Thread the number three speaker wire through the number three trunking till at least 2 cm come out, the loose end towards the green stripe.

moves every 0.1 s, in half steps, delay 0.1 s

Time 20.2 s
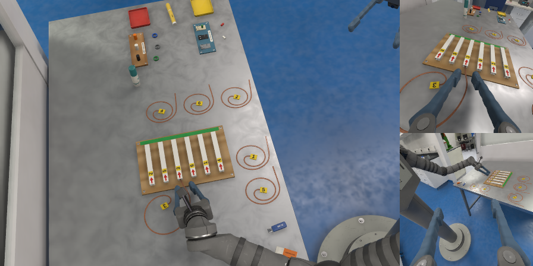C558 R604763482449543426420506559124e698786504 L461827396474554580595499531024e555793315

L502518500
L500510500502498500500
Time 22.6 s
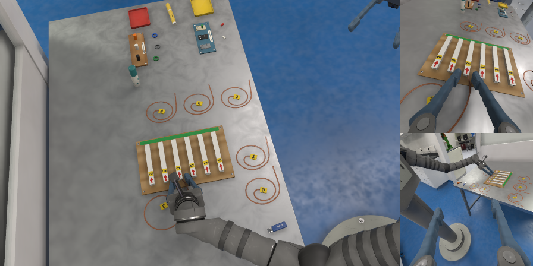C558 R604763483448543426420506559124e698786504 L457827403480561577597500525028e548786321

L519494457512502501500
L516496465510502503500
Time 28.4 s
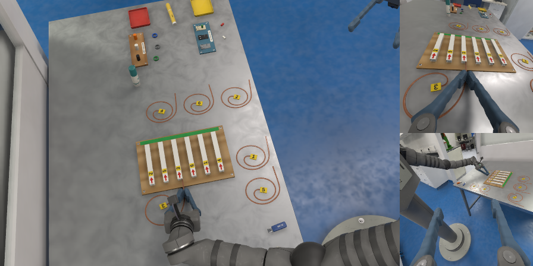C558 R604763483449543426420506559124e698786504 L459830393495552585600500506000e543779322

L495492512494478498500
L489490521492466499500
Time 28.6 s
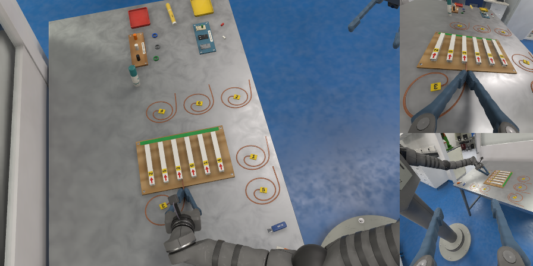C558 R604763483449543426420506559124e698786504 L459830394492553585600500509000e544780321

L486488527490460497500e545554483
L486494533490456497500
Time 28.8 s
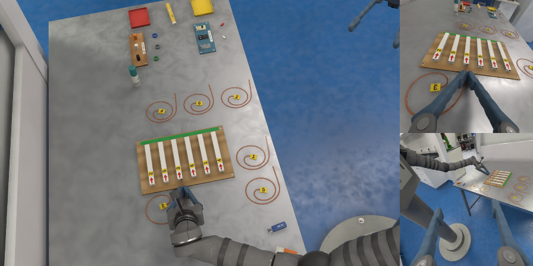C558 R604763483448543426420506559124e698786504 L458829396482556581598499522000e549786317

L484496535492456497500
L484500533492458499500
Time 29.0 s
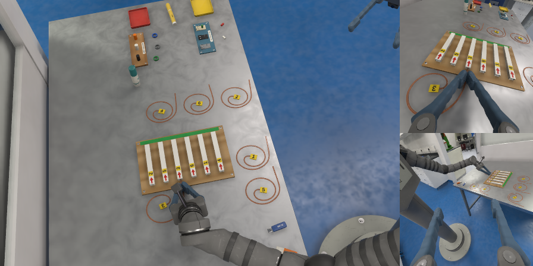C558 R604763483449543426420506559124e698786504 L457829399473559576594499535000e552790318

L486500529494464498528
L491498521496476498500
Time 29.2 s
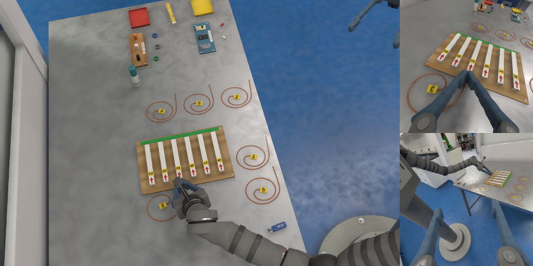C558 R604763482449543426420506559124e698786504 L456829401466560572590499543000e553791318

L497500510
hold
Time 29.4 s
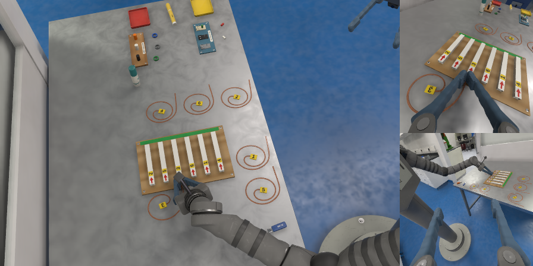C558 R604763483449543426420506559124e698786504 L455829403462561569587499549000e554793320

hold
hold
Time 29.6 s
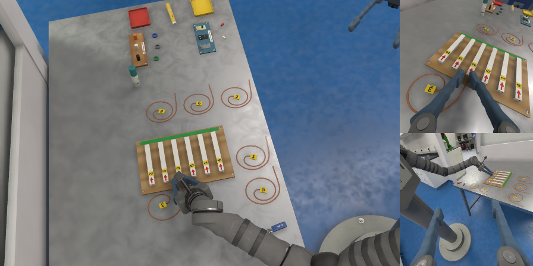C558 R604763482449543426420506559124e698786504 L455828403461562569587499550028e555793320

L500500500
L504492494500504500500
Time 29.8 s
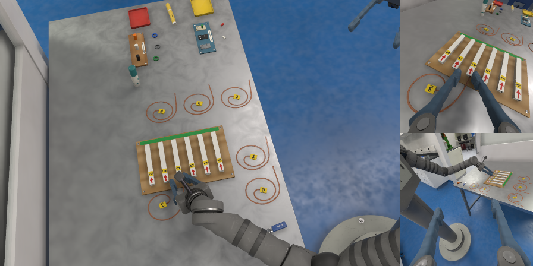C558 R604763483448543426420506559124e698786504 L455828403461562568587500550028e555793320

L509482483502512502500
L512482469504524504500
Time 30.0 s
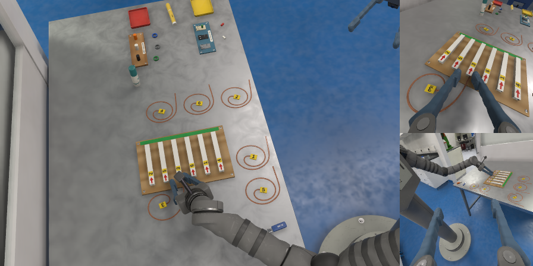C558 R604763483448543426420506559124e698786504 L456827402462561569588500548028e554793319

L515490457508534503500
L515496455510538503500
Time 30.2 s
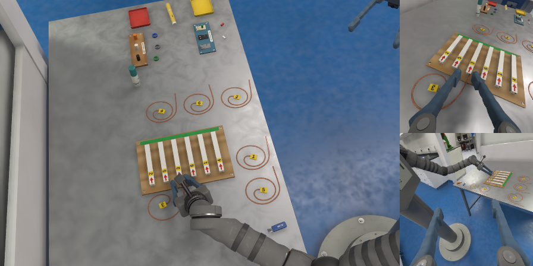C558 R604763483448543426420506559124e698786504 L457826400466560572591500542028e554792317

L513496459510536503500
L510496473506526502500
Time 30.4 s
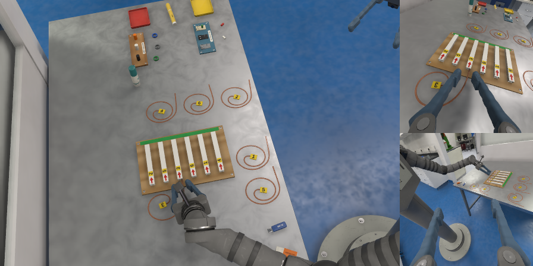C558 R604763483448543426420506559124e698786504 L458826396474558578595500532028e553790314

hold
hold
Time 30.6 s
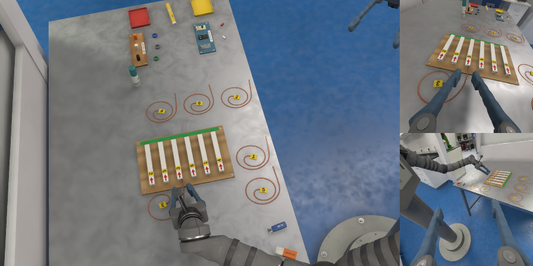C558 R604763483448543426420506559124e698786504 L459826393480556580597500524028e550787313

hold
hold
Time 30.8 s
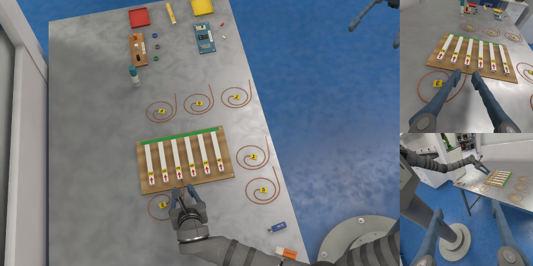C558 R604763483448543426420506559124e698786504 L459826393481556581597500523028e550787313

L500504500502510500494
L500508500504518500488
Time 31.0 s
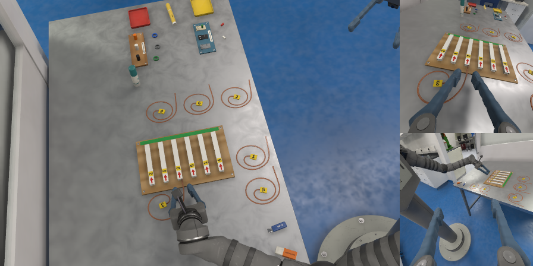C558 R604763482449543426420506559124e698786504 L459826393481556581597500523028e550787313

L500512500506526502500
L502516500506526502500
